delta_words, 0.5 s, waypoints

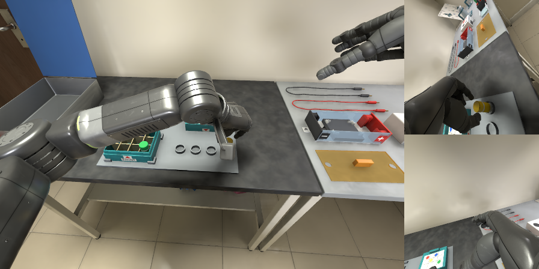R 227 124 313, -55 67 50, 58 -13 81, 96, tips 15 -12 123, 21 106 124, 4 106 125, -13 107 122, -28 104 102. L 75 362 344, -9 95 29, -93 3 -37, 18, tips 15 -24 124, 15 -71 125, 6 -44 74, -10 -40 66, -22 -39 59. Camera 436, 0 71 70, 100 0 0

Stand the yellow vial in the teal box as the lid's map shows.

R right 0 L down 11 close 4t500497501i500505500m500500500r500500500l500500500
